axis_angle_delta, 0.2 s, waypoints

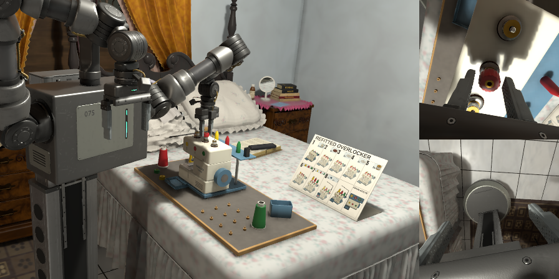R 373 -110 1222, 0 0 -100, 0 -100 0, 110. L 15 660 978, 0 0 -100, 12 99 0, 41. Base. Camera 1148 -764 1529, -58 75 -30, 77 63 7

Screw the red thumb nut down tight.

right position: 0.0 0.0 0.0
left position: 0.0 -0.1 0.0; rotation: 0.00 0.00 1.00 31.5
base: 0.0 0.0 0.0
